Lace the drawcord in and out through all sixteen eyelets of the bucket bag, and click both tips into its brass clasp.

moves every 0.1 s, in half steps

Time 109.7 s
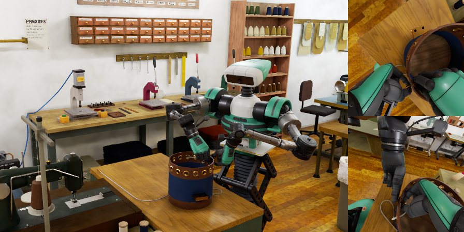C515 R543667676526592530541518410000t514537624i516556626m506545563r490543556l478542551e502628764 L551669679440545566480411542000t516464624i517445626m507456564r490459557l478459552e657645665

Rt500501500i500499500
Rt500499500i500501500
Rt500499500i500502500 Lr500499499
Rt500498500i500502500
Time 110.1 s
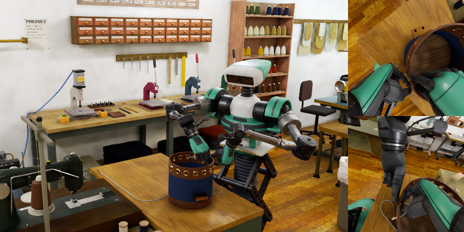C515 R543667676526592530541518410002t514535624i516557626m506545563r490543556l478542551e502628764 L551669679440545566480411542000t516464624i517445626m507455563r490458556l478458551e657645665

Rt500498500i499503500
Rt500497500
hold
Ri500502500m500500502r500499501l500499501
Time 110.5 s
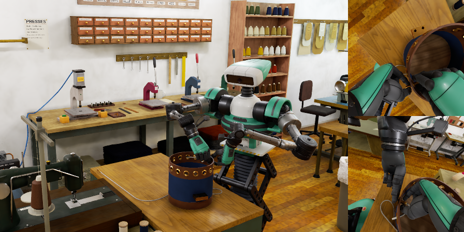C515 R543667676526592530541518410005t514532624i516560626m506545563r490543556l478542551e502628764 L551669679440545566480411542000t515463624i517445626m507455563r490458556l478458551e657645665

Rt501500500r500499502
Rm500499505r500498506l501498505
Rm500498508r500499504l501499504
R498498499m500499505r500497505 L504500501
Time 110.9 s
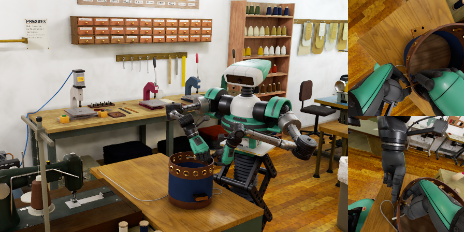C515 R543667676526592530541518410005t515532624i516561626m506544569r490541561l479540555e502628764 L551669679440545566480411542000t515463624i517445626m507455563r490458556l478458551e657645665

R497494498r500499505l501498503 L514500505
R494492495m500500502l501499503 L523498510t503488496r499499500l500500499
R492490494m500500502r500501503 L526498512
R492490494m500500502 L526496512
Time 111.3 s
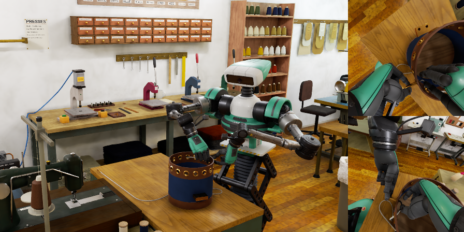C515 R542665675526592530541518410005t515532624i516561626m506544571r490540565l479539558e503627764 L555669680440545566480412542000t516464624i517445626m507455563r490457556l478458551e661644666

R494488495m500500502r500500501l500500501 L524494511
R494488495m500500502l500500501 L522492507e526486502
R494486495 L521496509
R495488496 L516498509
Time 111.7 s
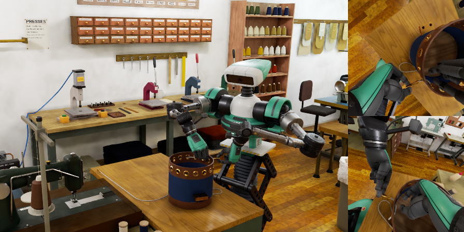C515 R540662674526592530541518410005t515532624i516561626m507544574r490540566l479539559e503626763 L560668682440545566480412542000t516464624i517445626m507455563r489457556l478458551e667642666

L510500507
hold
hold
hold
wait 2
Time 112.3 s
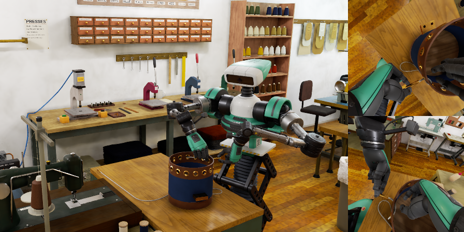C515 R540662674526592530541518410005t515532624i516561626m507544574r490540566l479539559e504626762 L561668683440545566480411542000t516464624i517445626m507455563r489457556l478458551e668642666

Rt500498500i499502500 L512494507
L528486516
L542480524
R502496501 L546476525500502500500
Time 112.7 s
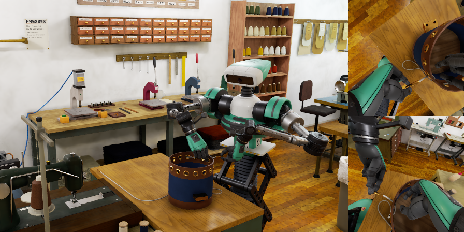C515 R540662674526592530541518410008t515531624i515563626m507544574r490540566l479539559e504626762 L566666686440545566480412542000t516464624i517445626m507455563r489457556l478458551e673640668

R503488500502504501500 L528476513500506500500
R504478498503510502500 L502478494500514500500
R505462496506522505500 L465472466498526496500
R505446494508532506500e499456504 L440464444498538493500
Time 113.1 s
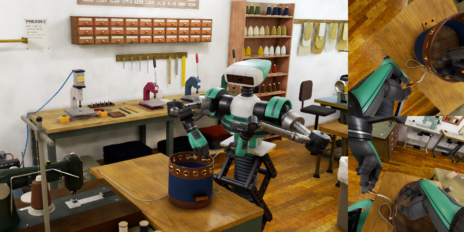C515 R541657673526592530533521408008t515530624i515563626m507544574r490540566l479539559e504623762 L568660685447546571483412544000t516464624i517445626m507455563r489457556l478458551e670639666

R506440495508536506500e500450503 L424460438495544494500
R508444496506536505500 L428462443492542494500
R510468503505526504500 L449472464492528494500
R511492506502514501500 L473484482495514496500
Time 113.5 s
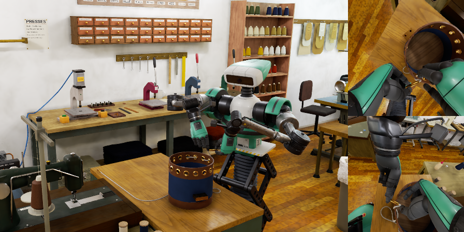C515 R543647672530591528509526404008t515530624i515563626m507544574r490540566l479539559e504614763 L555653674471551581493414551000t516464624i517445626m507455563r489457556l478458551e645637662

R511514508 L490494493
R510522507 L500498497497500500500
R506516505
hold
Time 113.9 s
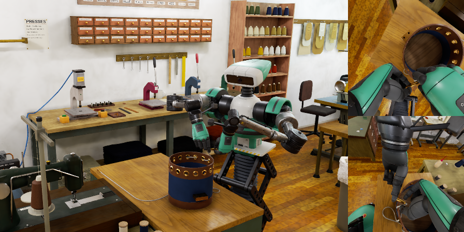C515 R544650674530591527507526404008t515530624i515563626m507544574r490540566l479539559e503616764 L554653673473552581493415552000t516464624i517445626m507455563r489457556l478458551e643636662

hold
R502500501 Lt503488496
Rt500503500i500496500
Rt500505500i501493500
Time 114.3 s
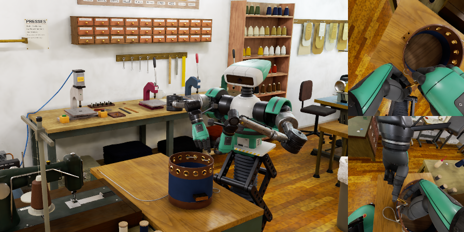C515 R545650674531591527507526404008t515531624i515562626m507544574r490540566l479539559e503616764 L554653673473552581493415552000t516464624i517445626m507455563r489457556l478458551e643636662

Rt500505500
Rt500505500i501493500
Rt500504500i501494499
Rt500503500i500498499
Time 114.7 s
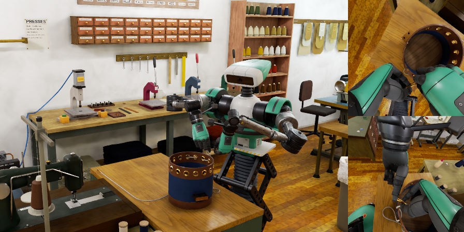C515 R545651674531591527507526404000t515535625i516557627m507544574r490540566l479539559e503616764 L554653673473552581493415552000t516464624i517445626m507455563r489457556l478458551e643636662

Rt500504498i501493497
Rt501509497i502489496m500500497r500500497l500501498
Rt501510497i502487496l501500497
Rt501510497m500500497
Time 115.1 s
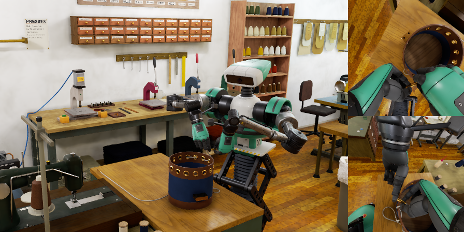C515 R545651674531591527507526404000t515536624i516555626m507544572r490540564l479539558e503616764 L554653673473552581493415552000t516464624i517445626m507455563r489457556l478458551e643636662

Rm500500497r500500497l501500497
Rm500500497r500500497
Rm500500497l500500498
Rm500500497r500500497l500500498 Lt502491498i501510497
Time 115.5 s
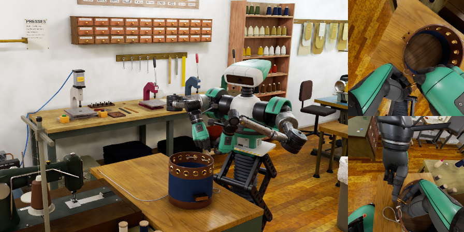C515 R545650674531591527507526404000t515536624i516555626m507544568r491540561l479539555e503616764 L554653673473552581493415552000t516464624i517445626m507455563r489457556l478458551e643636662

Lt501497499i500503499
Rm500500497r500501497l500501498 Lt500501500i500499500
Li500498500
Rm500500497 Lt500501500i500498500
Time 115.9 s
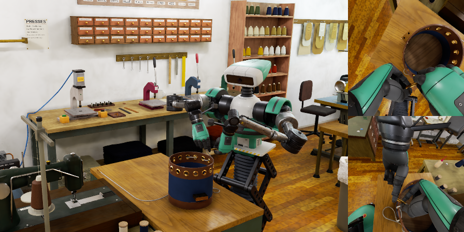C515 R545651674531591527507526404000t515536624i516555626m507544565r491540558l479540552e503616764 L554653673473552581493415552002t516466624i517444626m507455563r489457556l478458551e643636662

Rm500501498r499501499l500501499 Lt500502500i500498500
Lt500505500i499494500m500500502r500501501l500501501
Li499494500m500499504r500500503l501503503
Rr500501499l500501499 Lm500502507r500502506l500501504
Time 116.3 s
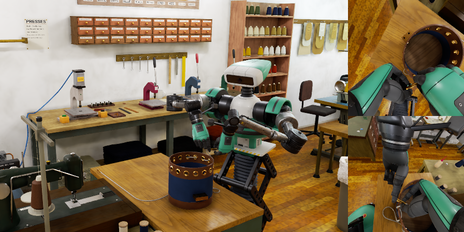C515 R545651674531591527507526404000t515536624i516555626m507545563r490541557l478541552e503616764 L554653673473552581493415552008t516470624i516439626m507455565r490458557l478460552e643636662

Lt499500500m500501504r500501504l501501503
Li499499500m500503505r501503504l501500506
Rr500502499 Lm500501504r501502504
L500498500
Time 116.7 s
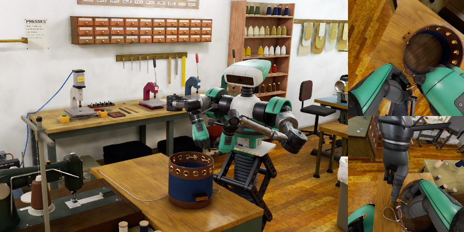C515 R545651674531591527507526404000t515536624i516555626m507545563r490542556l478542551e503616764 L554653673473552581493415552008t515470624i515437626m507458571r490460563l479461558e643636662

L503492490r500500502
R500498500 L506486479m499499502r500499501l500500501
R500492503500502497500 L508484473499502502500r500499501
R502482504499502492500 L508484476498506503500
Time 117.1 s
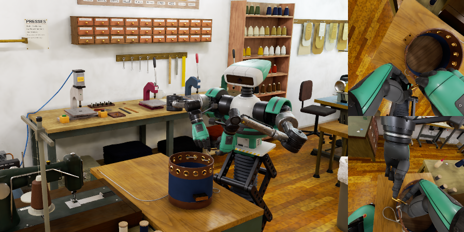C515 R545650674531591527507526404000t515536624i516555626m507545563r490543556l478542551e502616764 L555650669473552581494415553008t515470624i515436626m506457574r491460565l479461560e643635662

R503460512497502478500 L504488478491516508500
R505438519498504463500 L501490478486524515500
R505422524496504452500e482512527 L500490477484530518500
R505416524496504449500e483514530 L501490476482532517500
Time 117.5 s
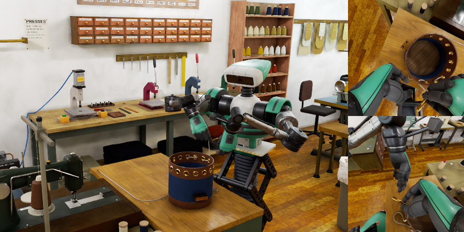C515 R547638677553582524510522403000t515536624i516555626m507545563r490543556l478542551e500618769 L556648664481557580510420559008t515470624i515436626m506457574r491460566l479461560e643633662

R506416522495504446500e485520526 L501490473481534518500
R507418520497502445500 L501492473481532518500
R505418519497502445500 L502490474484532518500
R505420519495500446500 L502490474482532517500
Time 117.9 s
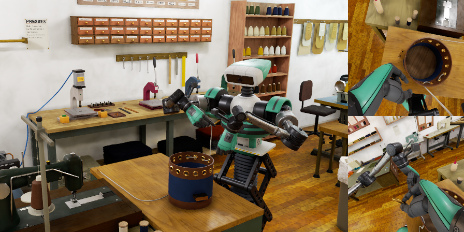C515 R549619682580556520515513402000t515536624i516555626m507545563r490543556l478542551e497623774 L556647658492565575535431563008t515470624i515436626m506457574r491460566l479461560e643632662

R504420518495498446500 L501488476481532518500
R505420516497498445500e498528506 L501490476481532518500
R506418515498498446500e502530501 L502490474482532517500
R508418513495496446500e510548490 L504490475482532517500
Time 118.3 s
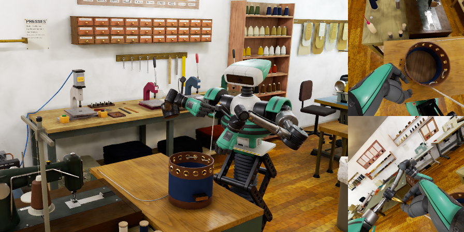C515 R550603685595526520519505402000t514536624i516555626m507545563r490543556l478542551e496629775 L557645653499573568556444561008t515470624i515436626m506457574r491460566l479461560e643631662

R506420512495494446500t503511496i502490496e522566474 L504490475482532517500
R504420511495494446500e531570466 L502490474482532517500
R504414511496494452500e535554464 L501490478484528515500
R506406512495498461500e530530467 L502492484486522512500
